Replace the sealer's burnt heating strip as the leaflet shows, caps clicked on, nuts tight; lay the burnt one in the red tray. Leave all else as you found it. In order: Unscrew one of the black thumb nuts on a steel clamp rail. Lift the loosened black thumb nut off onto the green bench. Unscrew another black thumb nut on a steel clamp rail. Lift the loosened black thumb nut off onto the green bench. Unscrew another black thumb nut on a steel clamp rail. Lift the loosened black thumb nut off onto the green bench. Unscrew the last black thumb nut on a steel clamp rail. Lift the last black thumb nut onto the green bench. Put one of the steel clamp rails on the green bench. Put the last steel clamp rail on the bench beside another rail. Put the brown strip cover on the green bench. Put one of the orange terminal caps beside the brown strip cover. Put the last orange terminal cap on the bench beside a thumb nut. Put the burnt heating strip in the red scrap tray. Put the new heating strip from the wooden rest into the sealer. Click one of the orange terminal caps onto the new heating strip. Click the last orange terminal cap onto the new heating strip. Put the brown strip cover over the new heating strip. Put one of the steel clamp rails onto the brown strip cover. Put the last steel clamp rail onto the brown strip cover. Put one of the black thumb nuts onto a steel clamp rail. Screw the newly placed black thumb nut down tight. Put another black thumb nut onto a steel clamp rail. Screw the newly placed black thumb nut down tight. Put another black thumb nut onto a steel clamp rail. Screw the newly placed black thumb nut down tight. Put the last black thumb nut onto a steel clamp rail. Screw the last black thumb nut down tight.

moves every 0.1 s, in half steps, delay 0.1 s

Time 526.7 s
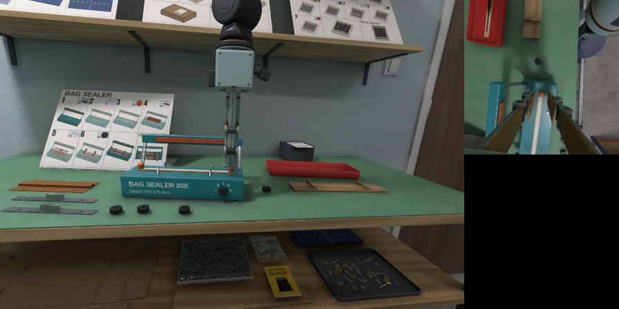C513 R494527386499600500500500400034e554350341

R397486489
R388494491
R388498491
R385502494
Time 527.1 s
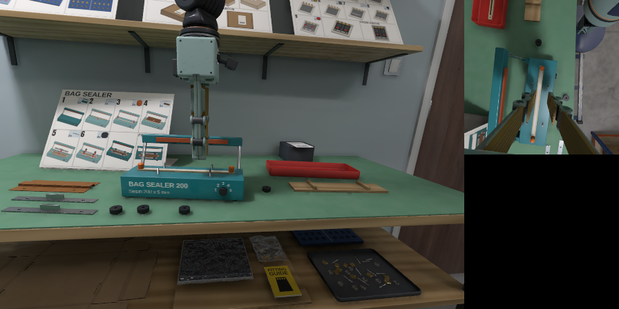C513 R474523384501600500500500400034e543355340

R386504497
R385506499
R385510499
R387512501
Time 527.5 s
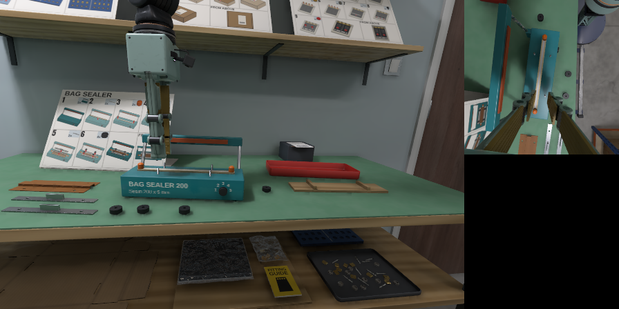C513 R449523383502600500500500400034e529364340

R388512505
R387514507
R386516509
R386518509
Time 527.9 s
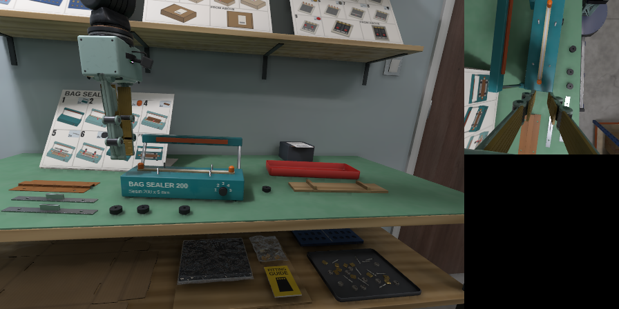C513 R425525384502600500500500400034e514377342

R388522512
R389526514
R390528517
R399530515
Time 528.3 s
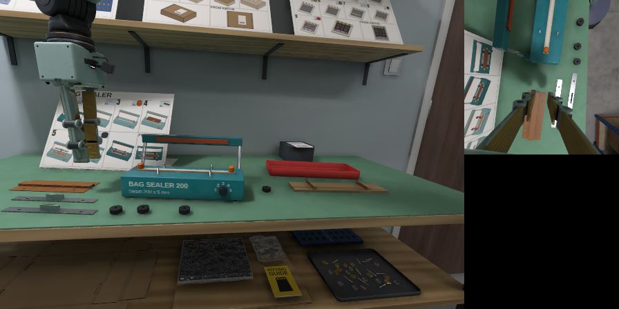C513 R401529386502600499500499400034e498395344

R412534515
R431538513
R450538512
R472532508
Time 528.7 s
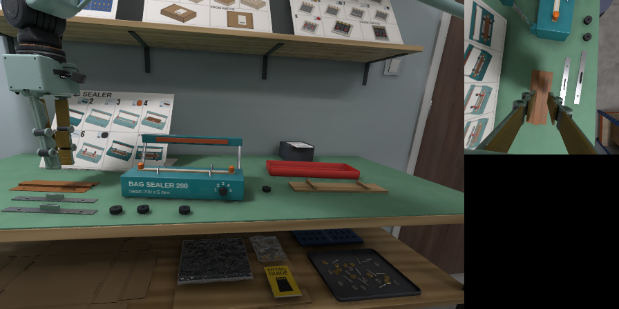C513 R383535388502600499500499400034e485415347

R488526505
R498514501501498504500
hold
hold
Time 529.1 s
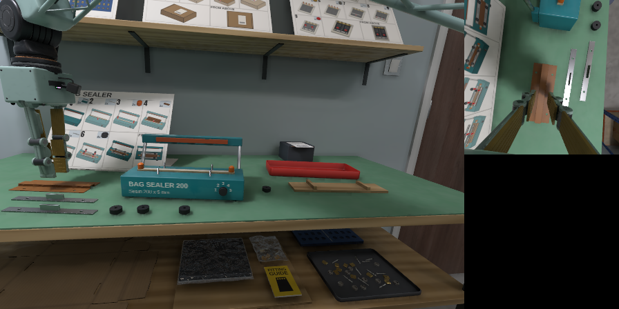C513 R379540389501600500500500400034e483420347

hold
R498514499500502500497
R498526499
R498532499
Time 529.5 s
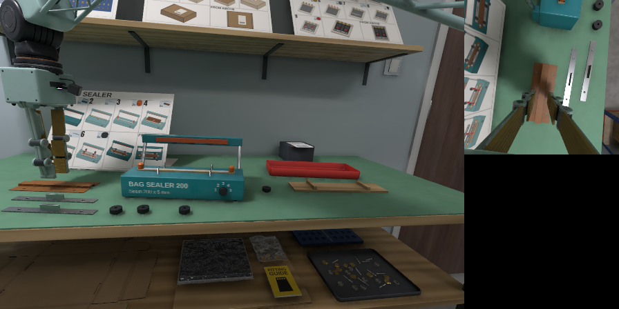C513 R379541389500600500500500400034e483420347

R500526500
R500518500
R500514500
R500506500
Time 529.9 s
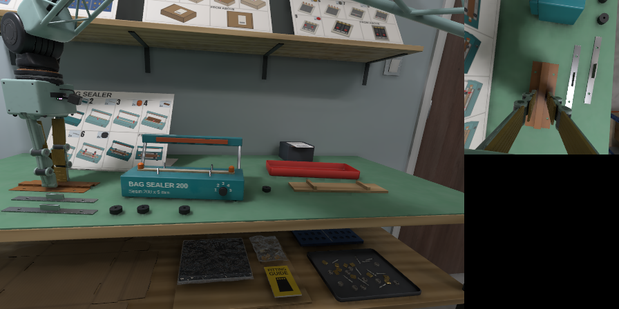C513 R379547389501600500500500400031e482423348

hold
hold
hold
R500500500500500500480
hold
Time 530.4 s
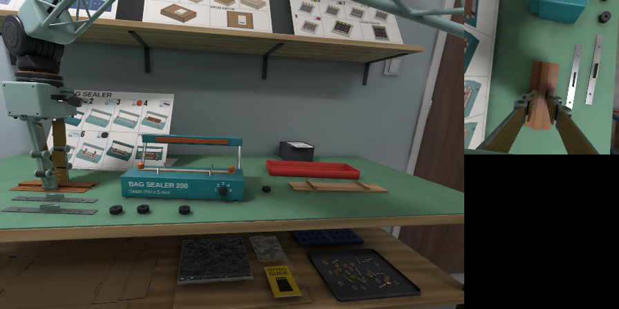C513 R379548389500600500500500400031e482423348

hold
hold
hold
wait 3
R500486500
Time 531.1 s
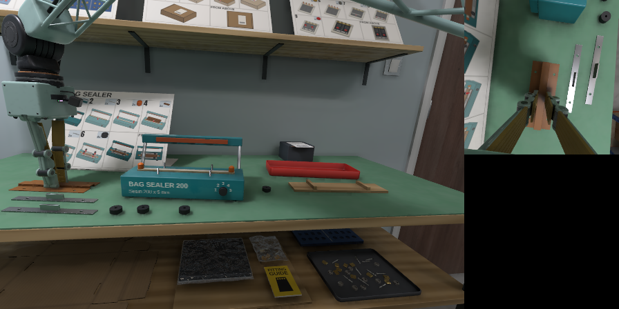C513 R379548389500600500500500400020e482423348

R502470501
R511450497
R523440494
R547432489
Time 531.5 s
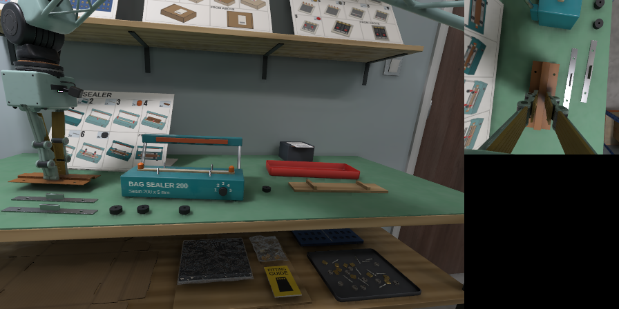C513 R381541389500600500500500400020e483419347

R569432486
R587444483
R595454483
R599464484
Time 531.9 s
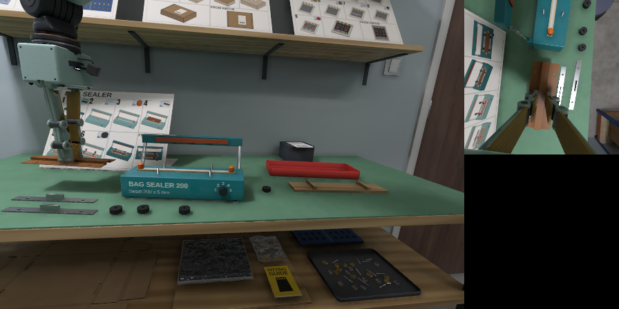C513 R396528386498600501500501400020e495398344

R600470487
R602476489
R605480492
R606484497
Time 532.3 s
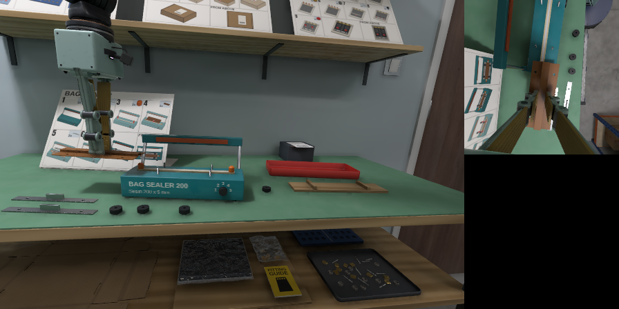C513 R418522383498600501500501400020e510380341

R604488500
R604492502
R603496504
R604502509
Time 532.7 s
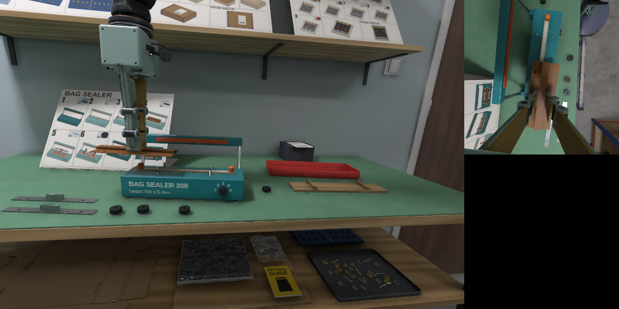C513 R440520383498600500500500400020e525367340

R599506511
R588512512
R574516510
R555522511
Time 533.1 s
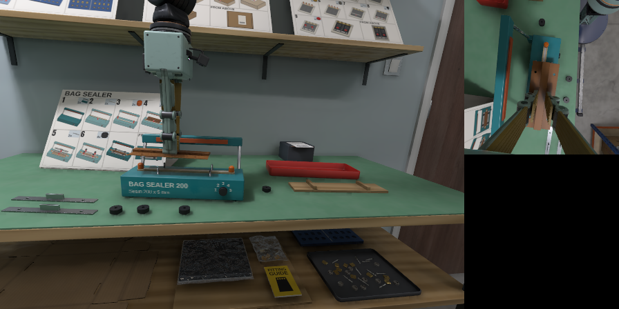C513 R461521385498600500500500400020e537359340

R535528509
R515526505
R504520501
R500510500
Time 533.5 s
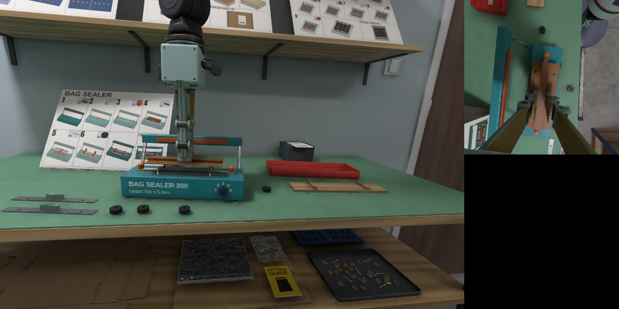C513 R467527387500600499500499400020e539359342

R500504500
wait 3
R500500500
R500502500
R500506500
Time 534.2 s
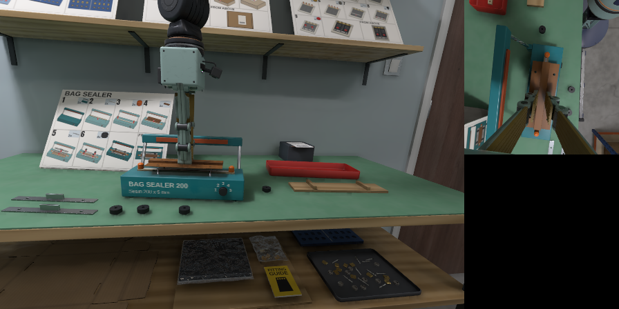C513 R467528387500600500500500400020e538359343

R500508500
R498508499
R500508500
R500510500
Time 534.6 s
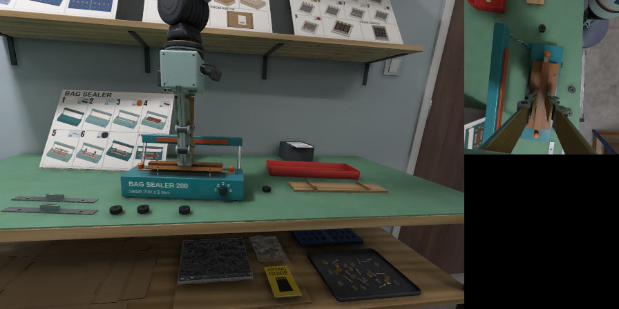C513 R467529387500600500500500400020e537360343

R500510500
R500510500
R500510500
R500510500
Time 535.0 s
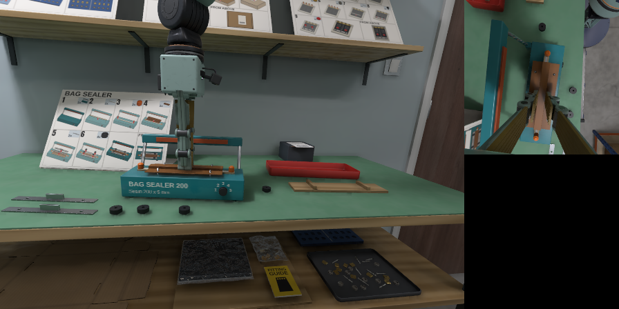C513 R467532387500600500500500400020e536361344

R500510500
hold
R500502500
hold
hold
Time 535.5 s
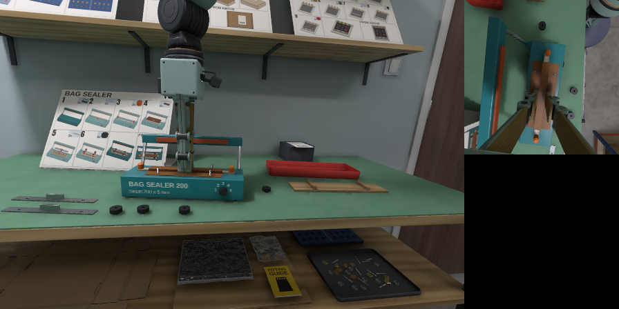C513 R467533387500600500500500400020e535362345

hold
R500500500
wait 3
R500500500500500500511
hold
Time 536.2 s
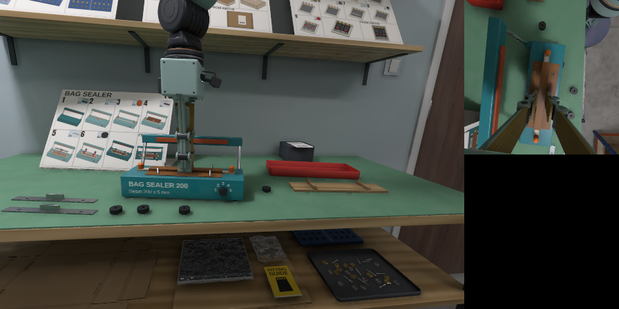C513 R467533387500600500500500400020e535362345

hold
hold
hold
hold
R500486500500500500503
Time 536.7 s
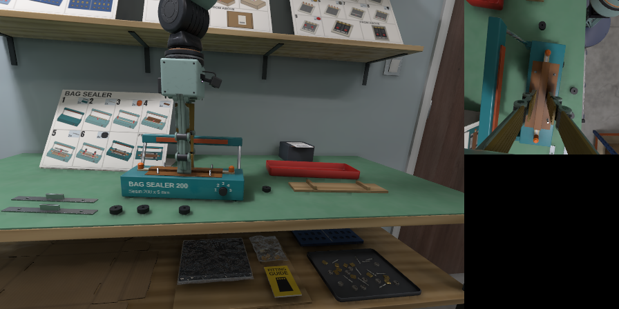C513 R467533387500600500500500400031e535362345

R496470499
R476460495
R449462489
R424472481
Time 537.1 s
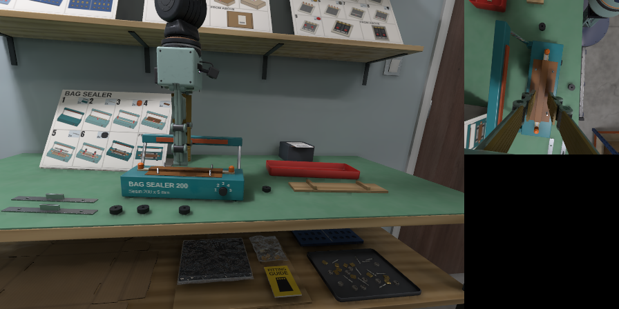C513 R464527386500600500500500400034e537360343

R405482477
R394494476
R393500474
R395506474
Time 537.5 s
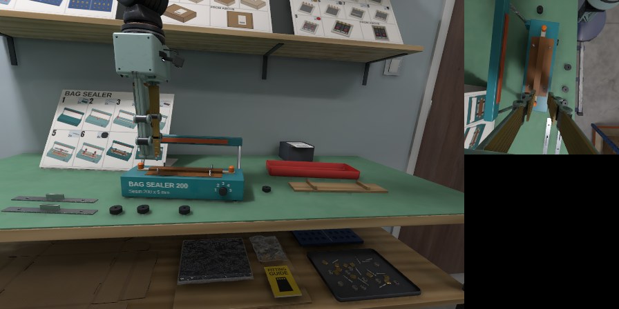C513 R444523381501600500500500400034e527365339

R394510476
R394514476
R394518476
R395524474
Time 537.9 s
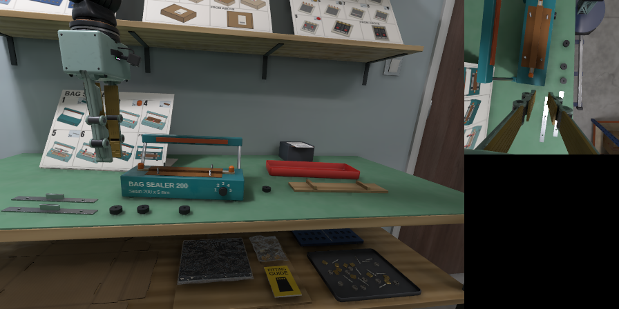C513 R421525376502600500500500400034e513376338

R401528476
R410532479
R424536483
R441540486500498506500
